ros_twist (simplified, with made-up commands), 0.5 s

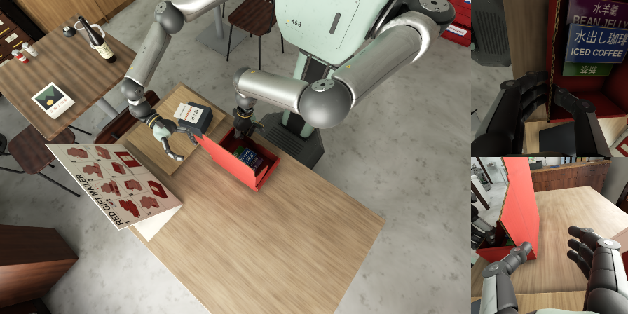R 624 -162 140, -1 94 -34, 100 1 -2, 60, tips 0 -39 145, 23 38 147, 0 38 147, -23 38 146. L 414 -61 59, 13 0 -99, 99 2 13, 0, tips 0 6 143, 23 -9 146, 0 -9 145, -23 -9 146. Base. Camera 729 229 894, -24 -28 -93, -64 77 -6

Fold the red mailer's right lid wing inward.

right_twist: {linear: {x: -0.131, y: 0.062, z: 0.009}, angular: {x: 0.00, y: 0.00, z: 0.00}}
right_gripper: {position: 0.060}
right_thumb: {thumb_x: 0.000, thumb_y: 0.000, thumb_z: 0.000}
right_index: {index_x: 0.000, index_y: 0.000, index_z: 0.000}
right_middle: {middle_x: 0.000, middle_y: 0.000, middle_z: 0.000}
right_ring: {ring_x: 0.000, ring_y: 0.000, ring_z: 0.000}
left_twist: {linear: {x: 0.000, y: 0.000, z: 0.000}, angular: {x: 0.00, y: 0.00, z: 0.00}}
left_gripper: {position: 0.000}
left_thumb: {thumb_x: 0.000, thumb_y: 0.000, thumb_z: 0.000}
left_index: {index_x: 0.000, index_y: 0.000, index_z: 0.000}
left_middle: {middle_x: 0.000, middle_y: 0.000, middle_z: 0.000}
left_ring: {ring_x: 0.000, ring_y: 0.000, ring_z: 0.000}
cmd_vel: {linear: {x: 0.000, y: 0.000}, angular: {z: 0.000}}
